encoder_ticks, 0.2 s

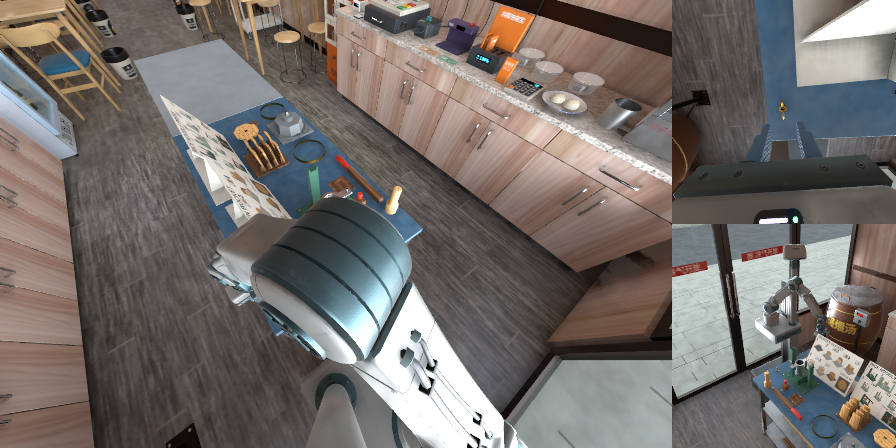R joints -104 38 10 107 -10 37 26, -118 462 878, 0 -1 -100, 100 6 0, 36. Torso joints 537. Base. Head 56 59. Camera -39 207 1533, 29 43 -85, 83 -56 0
869,2482,2159,3262,1934,2465,2341,36,537,0,0,2048,2683,2715

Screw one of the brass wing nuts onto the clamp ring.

867,2513,2153,3266,1928,2425,2346,36,537,0,0,2048,2682,2715
